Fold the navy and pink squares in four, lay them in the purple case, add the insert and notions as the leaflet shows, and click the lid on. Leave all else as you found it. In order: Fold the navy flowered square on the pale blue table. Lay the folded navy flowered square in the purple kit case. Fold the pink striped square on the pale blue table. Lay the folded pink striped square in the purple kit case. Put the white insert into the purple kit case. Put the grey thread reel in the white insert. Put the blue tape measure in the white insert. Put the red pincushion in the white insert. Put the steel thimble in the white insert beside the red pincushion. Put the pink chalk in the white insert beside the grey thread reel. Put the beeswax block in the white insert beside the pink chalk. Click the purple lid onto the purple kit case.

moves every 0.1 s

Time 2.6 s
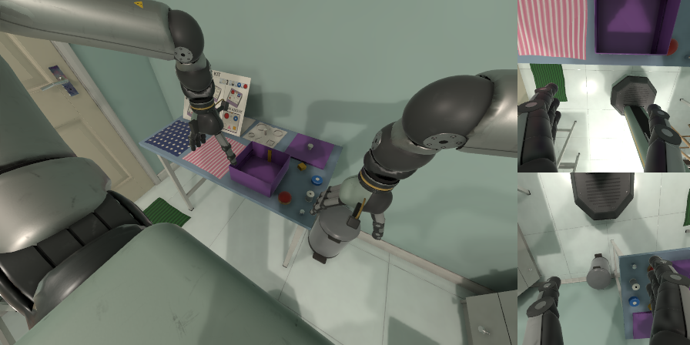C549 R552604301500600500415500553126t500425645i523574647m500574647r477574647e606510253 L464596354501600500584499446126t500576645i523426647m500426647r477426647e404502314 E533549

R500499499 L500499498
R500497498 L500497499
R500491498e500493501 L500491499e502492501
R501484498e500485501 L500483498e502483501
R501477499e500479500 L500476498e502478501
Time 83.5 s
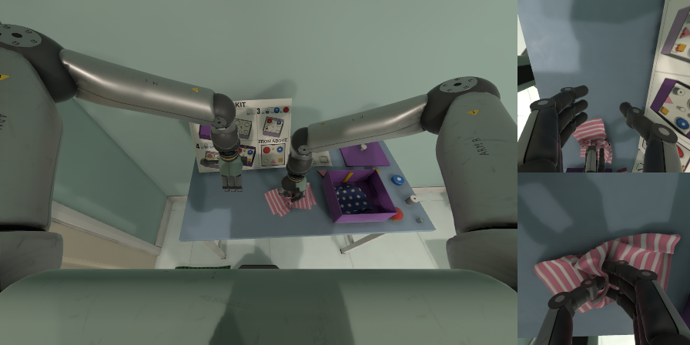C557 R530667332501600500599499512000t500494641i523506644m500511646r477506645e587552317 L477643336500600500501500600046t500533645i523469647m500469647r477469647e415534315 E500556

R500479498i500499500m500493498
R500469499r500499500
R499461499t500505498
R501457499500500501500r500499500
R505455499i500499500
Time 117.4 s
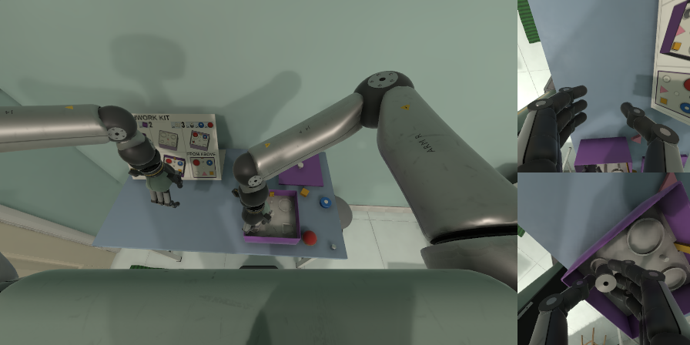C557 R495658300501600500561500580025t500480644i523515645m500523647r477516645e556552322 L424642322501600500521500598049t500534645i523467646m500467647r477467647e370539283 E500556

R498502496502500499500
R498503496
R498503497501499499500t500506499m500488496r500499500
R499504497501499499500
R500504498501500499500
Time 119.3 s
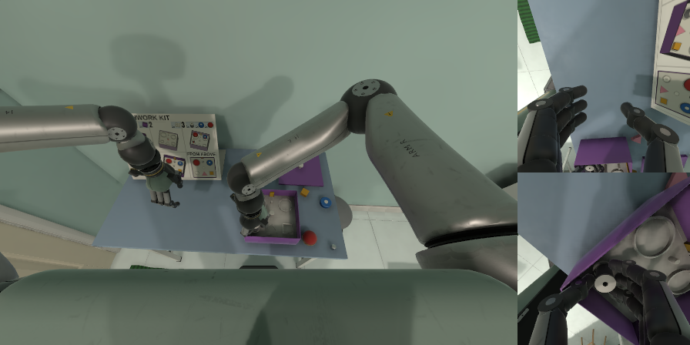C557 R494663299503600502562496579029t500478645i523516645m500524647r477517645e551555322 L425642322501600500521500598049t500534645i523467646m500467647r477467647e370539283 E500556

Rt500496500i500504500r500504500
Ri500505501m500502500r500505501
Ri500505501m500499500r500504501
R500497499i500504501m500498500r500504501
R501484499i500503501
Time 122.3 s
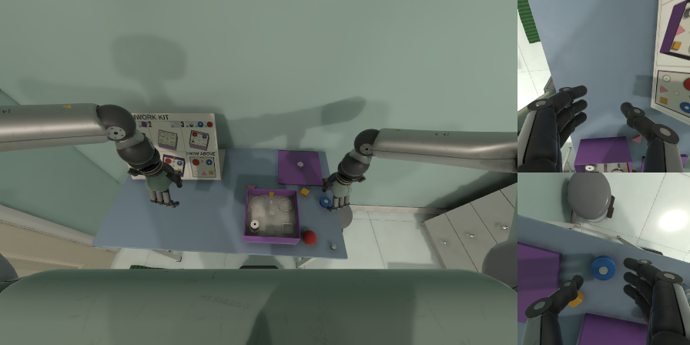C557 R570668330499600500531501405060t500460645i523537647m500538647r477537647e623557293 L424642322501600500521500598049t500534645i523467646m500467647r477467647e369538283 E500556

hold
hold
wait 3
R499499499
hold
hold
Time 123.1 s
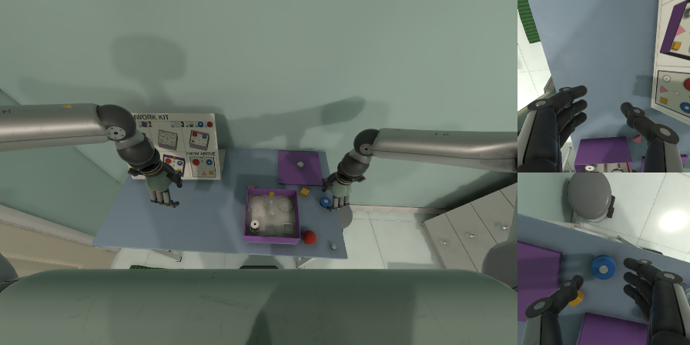C557 R570667330500600501531501405060t500460645i523537647m500538647r477537647e623557294 L424642322501600500521500598049t500534645i523467646m500467647r477467647e369538283 E500556

hold
R499508499
R499516499
R499519499
R500517499t500502500i500498500m500498500r500498500
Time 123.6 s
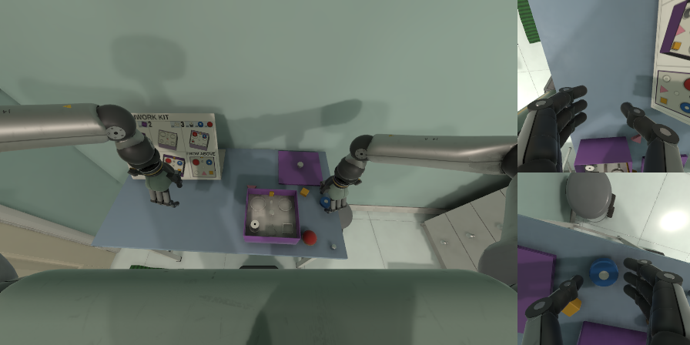C557 R570674330500600500531501405060t500460645i523537647m500537647r477537647e621560295 L424642322501600500521500598049t500534645i523467646m500467647r477467647e369538283 E500556

R500511499t500505500i500494500m500495500r500495500
R500505499500500500500t500509500i500491500m500491500r500491500
Rt500511500i500489500m500489500r500489500
Rt500512500i500489500m500488500r500488500
Rt500512500i500494500m500489500r500489500
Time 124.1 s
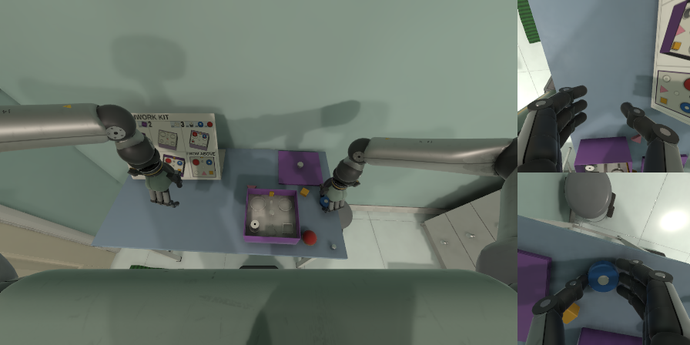C557 R570676330500600500531500405041t500469645i523526647m500528647r477526647e620562295 L424642322501600500521500598049t500534645i523467646m500467647r477467647e369538283 E500556

Rt500499500i500494500m500500499r500494500
Rt500503499i500499500m500496499r500500499
Rt500507498i500497499m500494498r500500499
Rt500512497i500497499m500492499r500498499
Rt500512497i500496499m500491498r500497499
Ri500496499m500490498r500497499
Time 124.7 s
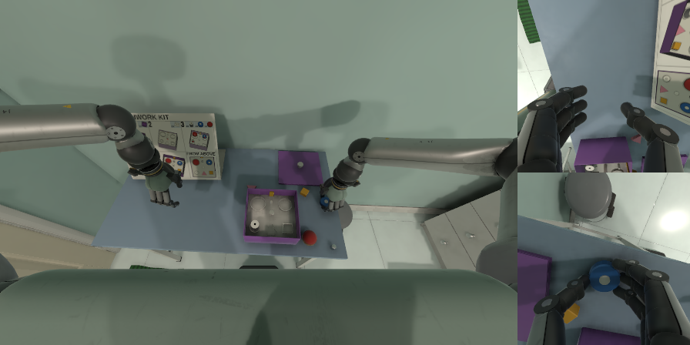C557 R570676330500600500531500405040t500472645i523521646m500530647r477520646e620562295 L424642322501600500521500598049t500534645i523467646m500467647r477467647e369538283 E500556

Rm500489497
hold
Rm500488497r500498500
R499498499500501500500
R490487498500507499500e495494506
R480474496500513499500e493488509
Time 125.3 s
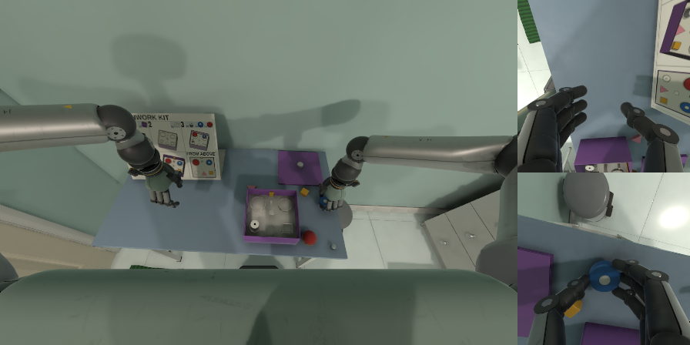C557 R566673330500600500524500403040t500472645i523521646m500530647r477518646e620561296 L424642322501600500521500598049t500534645i523467646m500467647r477467647e369539283 E500556

R474465495500518499500
R470461494500520499500
R466460494500522499500
R466464493500522499500
R466473494500523500500e476482520 Le502500502
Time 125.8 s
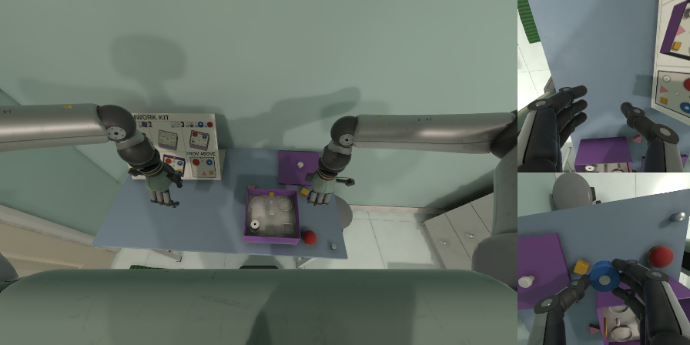C557 R550653327501600500486500401040t500472645i523521646m500530647r477518646e614554303 L424642322501600500521500598049t500534645i523467646m500467647r477467647e369539283 E500556

R466481494500524500500e472481521 Le502500502
R466489493500524499500e469484521
R465494493500525499500e468491520
R464497493499526500500e467499518
R465500493499525500500e465497517
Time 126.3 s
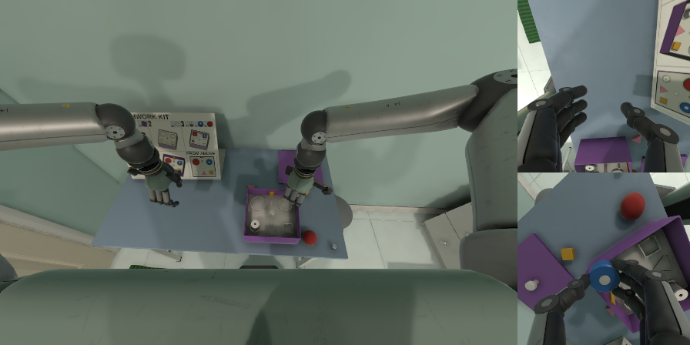C557 R531649323502600498443500418040t500472645i523521646m500530647r477518646e597547313 L424641322501600500521500598049t500534645i523467646m500467647r477467647e370538283 E500556

R471509494500520500500e469500514
R480517496500514500500e477507510
R491520497500508500500
R498519498
R502518499
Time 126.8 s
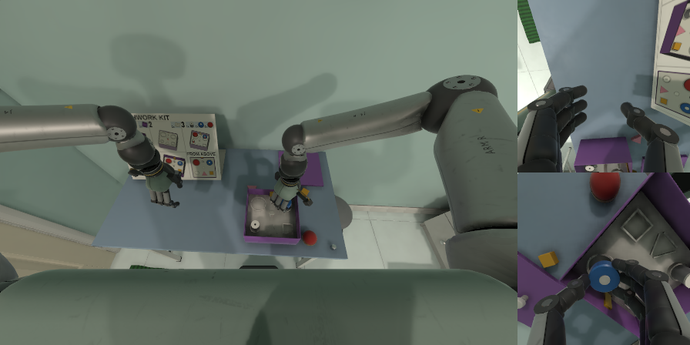C557 R523659321502600498429500429040t500472645i523521646m500530647r477518646e586551318 L424642321501600500521500598049t500534645i523467646m500467647r477467647e370539283 E500556

R502512499
R501506499
hold
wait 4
R501500499
hold
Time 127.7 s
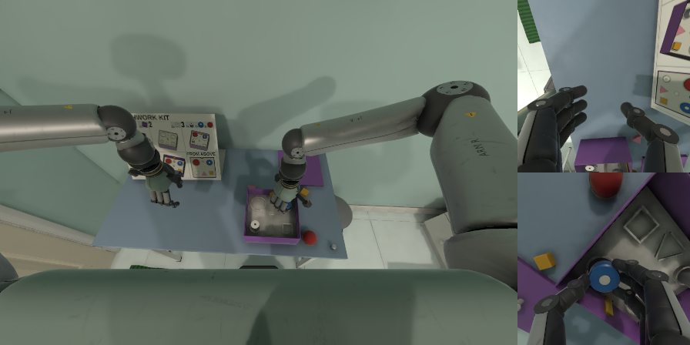C557 R523662322502600498429500429040t500472645i523521646m500530647r477518646e586554318 L424642321501600500521500598049t500534645i523467646m500467647r477467647e370538283 E500556

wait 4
R501499499
R502499499
hold
hold
hold
R501500499
R502501501501500500500
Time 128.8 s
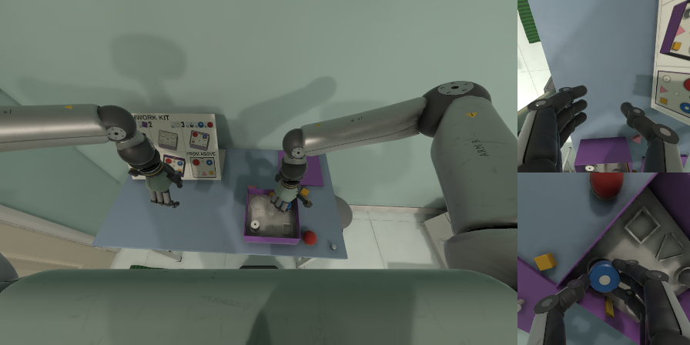C557 R524662322502600498429500429040t500472645i523521646m500530647r477518646e586554318 L424642321501600500521500598049t500534645i523467646m500467647r477467647e370538283 E500556

R503502501
R502503501501500500500
R502504501
R501504500501500500500
R501504499
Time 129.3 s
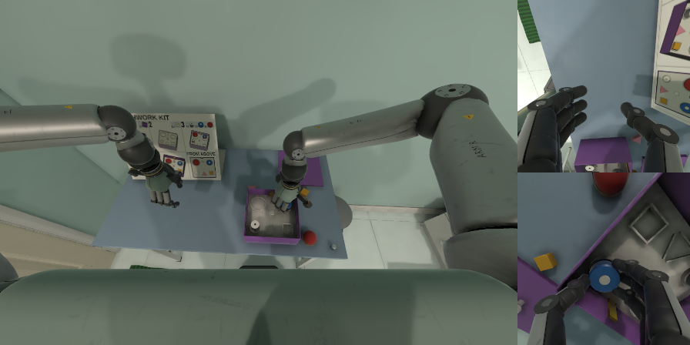C557 R524664323502600499429501429040t500472645i523521646m500530647r477518646e587555318 L424642321501600500521500598049t500534645i523467646m500467647r477467647e370538283 E500556

R501504499
R501503499
hold
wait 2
R501499499500501500500t500505499i500498499m500494499
R501499499500502500500t500499500i500499500m500499500r500499500
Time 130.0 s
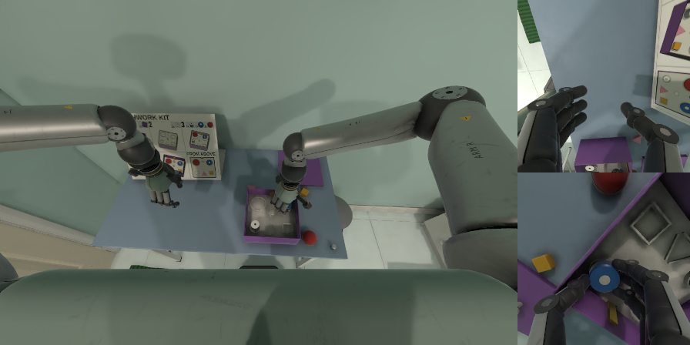C557 R524665323502600500429501430040t500472645i523521646m500530647r477518646e586556318 L424642321501600500521500598049t500534645i523467646m500467647r477467647e370538283 E500556

Ri500501500m500501500r500501500
hold
Rt500499500i500502500m500501500r500502500
Ri500502500m500501500r500502500
Rt500495500i500505500m500505500r500506500
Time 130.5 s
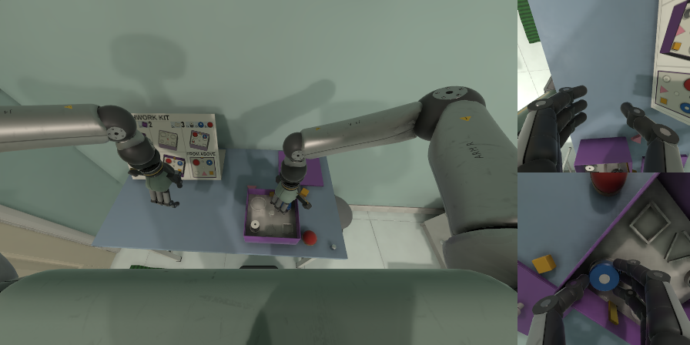C557 R524665323502600499428501431044t500470645i523523647m500532647r477520646e586556318 L424642321501600500521500598049t500534645i523467646m500467647r477467647e370538283 E500556

Rt500493500i500511500m500507500r500513501
Rt500495500i500510500m500505500r500512501
Rm500501499
Rm500499499r500504500
R501498499t500498499m500498499
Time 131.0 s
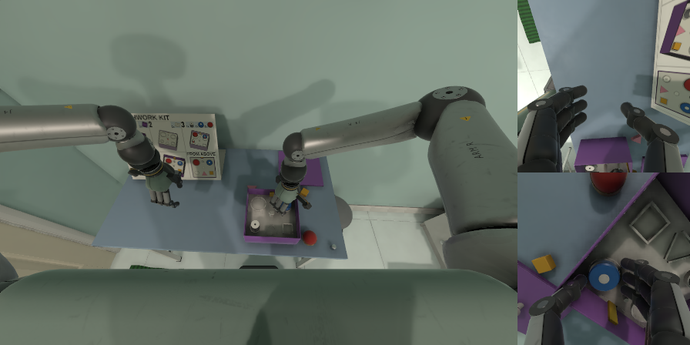C557 R524665323502600500428501430053t500465645i523533647m500536647r477533647e586556318 L424642321501600500521500598049t500534645i523467646m500467647r477467647e370539283 E500556

R501486499m500498500
R501472499t500497499i500502500m500499500r500502500
R503465495500499500500t500495500i500505500m500504500r500505500e507476498 Le502500502
R507467490500495500500t500493500i500508500m500507500r500508500e508475496
R512476484500485500500m500507500r500507500
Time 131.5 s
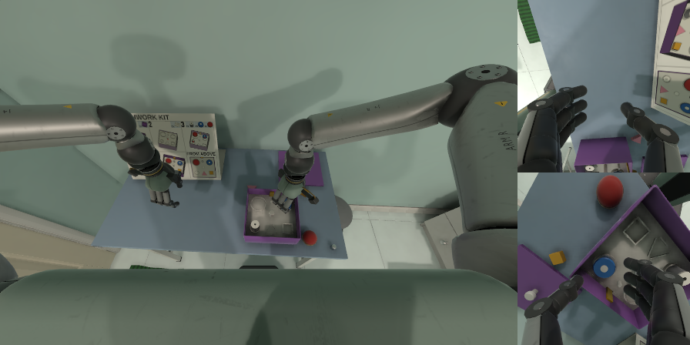C557 R526650320502600500433502426062t500459645i523539647m500539647r477539647e590547316 L424642321501600500521500598049t500534645i523467646m500467647r477467647e370538283 E500556

R516488478500475501500
R520496474499470501500
R522499472499470500500
R521500471500470500500
R520501472500470501500
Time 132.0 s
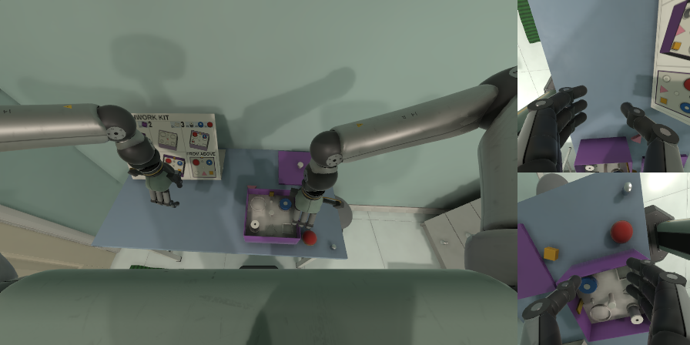C557 R536649308501600501476501403067t500457645i523541647m500542646r477541647e600544311 L424642322501600500521500598049t500534645i523467646m500467647r477467647e369538283 E500556

R520506473499471501500
R518512475499473500500e516508491
R516522479499478500500e509513495
R514530482499483500500
R511531485500487500500
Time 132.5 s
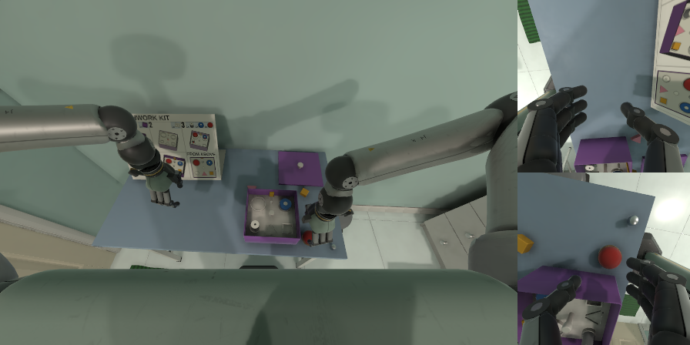C557 R545658296500600500521500402067t500457645i523541647m500542646r477542647e608550307 L424642322501600500521500598049t500534645i523467646m500467647r477467647e370538283 E500556

R509528487500489500500e512532491
R505516493500494500500e510525491
Re505510496
hold
hold
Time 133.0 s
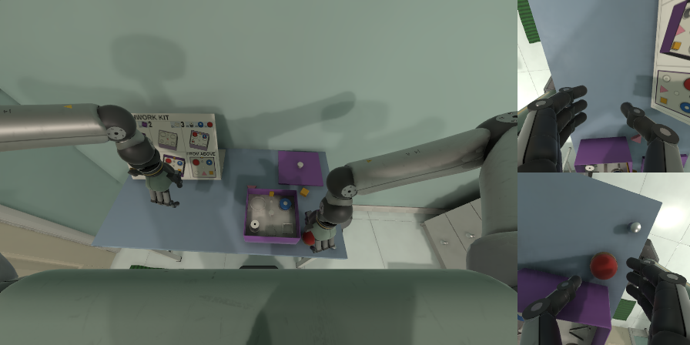C557 R547666293500600500531500405067t500457645i523541647m500542646r477542647e611559304 L424642322501600500521500598049t500534645i523467646m500467647r477467647e369538283 E500556

hold
hold
hold
R500507499
R500514499
R501516498
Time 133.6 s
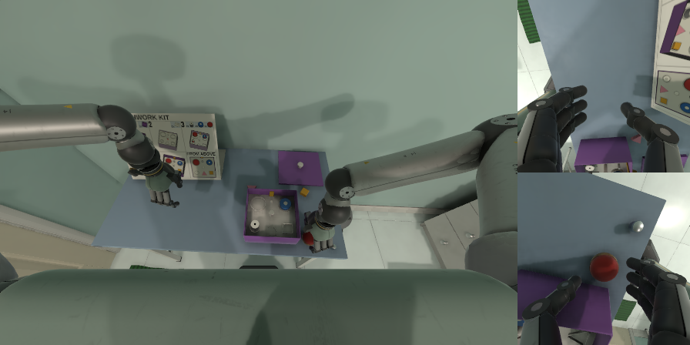C557 R547668293500600500531500405067t500457645i523541647m500542646r477542647e611561304 L424642322501600500521500598049t500534645i523467646m500467647r477467647e370538283 E500556

R501515498
R500515499
R500514499500499501500t500502500i500498500m500498500r500498500
R500510499t500506500i500495500m500495500r500495500
R501504499t500509500i500491500m500491500r500491500
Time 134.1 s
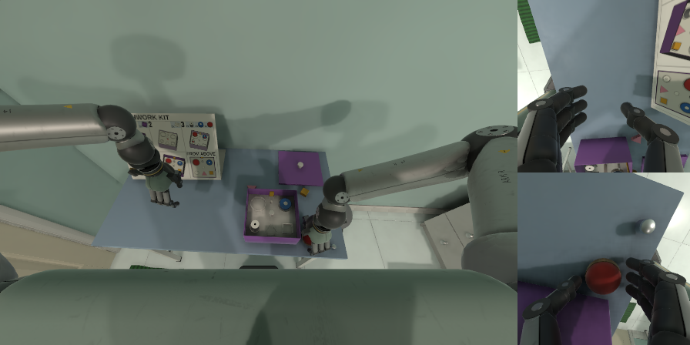C557 R547676293500600500531500405066t500457645i523541647m500541646r477541647e611566303 L424642322501600500521500598049t500534645i523467646m500467647r477467647e370538283 E500556

R500501499t500511500i500489500m500489500r500489500
R500500499t500512500i500489500m500488500r500489500
Rt500499500i500488500m500501500r500488500
Rt500501500i500500499m500498500r500500499
Rt500505499i500502499m500496499r500502499
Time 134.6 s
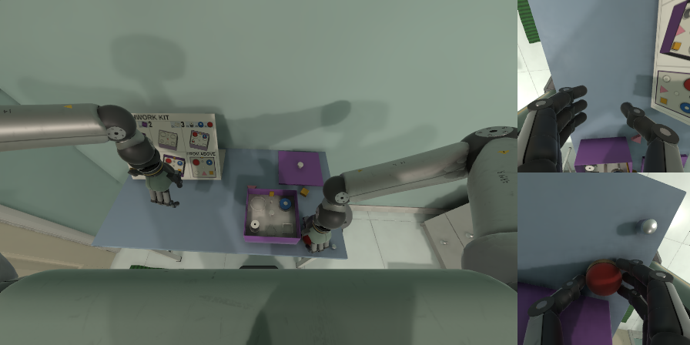C557 R547677293500600500531500405054t500464645i523526647m500535647r477527647e611566303 L424642322501600500521500598049t500534645i523467646m500467647r477467647e370538283 E500556

Rt500511498i500502499m500494499r500501499
Rt500511498i500498500r500498500
Rt500510498i500497500m500492499r500497500
Ri500496500m500489499r500496500
hold
hold
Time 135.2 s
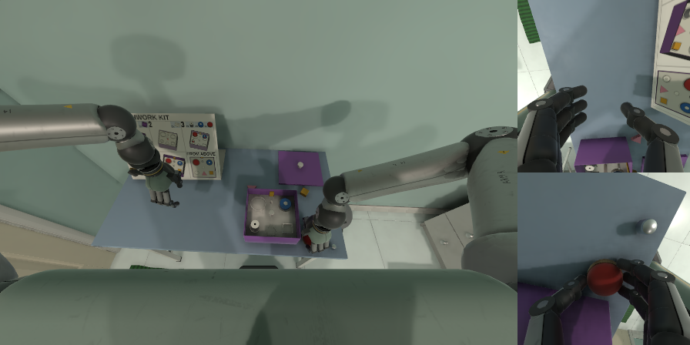C557 R547677293500600500531500405051t500467645i523527646m500535647r477528646e611566303 L424642322501600500521500598049t500534645i523467646m500467647r477467647e370538283 E500556

R500484500
R500467500e501476503
R500455499
R499451499
R492451504
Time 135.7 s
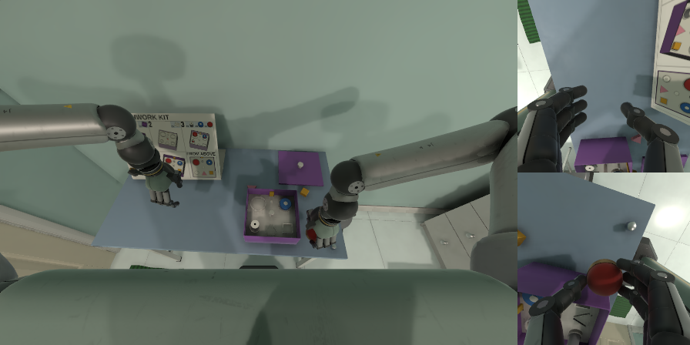C557 R547659293499600500531500405051t500467645i523527646m500535647r477527646e612554304 L424642322501600500521500598049t500534645i523467646m500467647r477467647e370538283 E500556

R483455510500498499500
R472468518501495499500
R462483523501491500500e460483523
R457492526501490500500
R457497526501491500500
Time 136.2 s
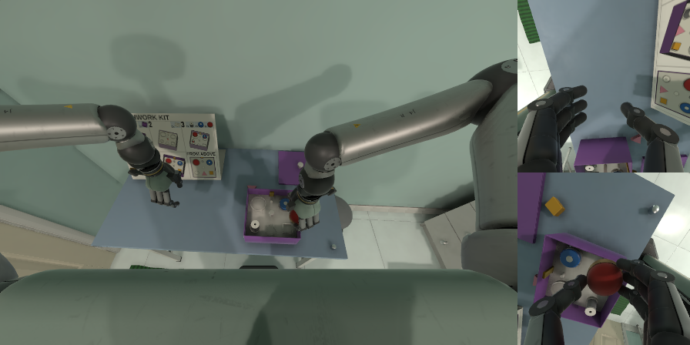C557 R531645303500600501542501409051t500467645i523527646m500535647r477527646e596543313 L424642322501600500521500598049t500534645i523467646m500467647r477467647e370538283 E500556

R457499526501491500500
R457500526502491500500
R459505524502491500500
R462512523502492500500
R468519519501493501500e468510507
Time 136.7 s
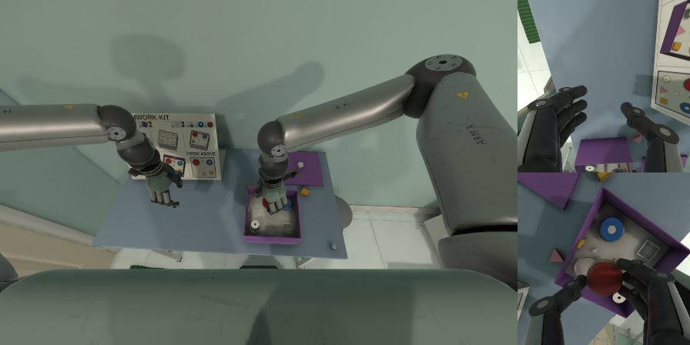C557 R508647316501600504556502417051t500467645i523527646m500535647r477527646e573545321 L424642321501600500521500598049t500534645i523467646m500467647r477467647e370538283 E500556

R475524516501494501500e472514505 Le502502502
R483524511501496501500
R489520507501498501500
R495515503
R499511500
